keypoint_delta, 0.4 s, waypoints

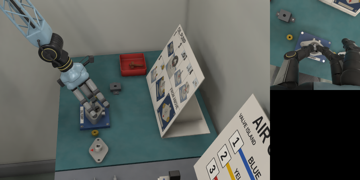R -201 992 1338, 45 89 10, 38 -9 -92, 5, tips 0 -16 175, 30 95 176, 0 13 178, -30 105 172. Camera 1091, -2 58 81, 100 3 0

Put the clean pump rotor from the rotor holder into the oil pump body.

R499500501504499493499500502t500514494i500500500m500477489r500503498
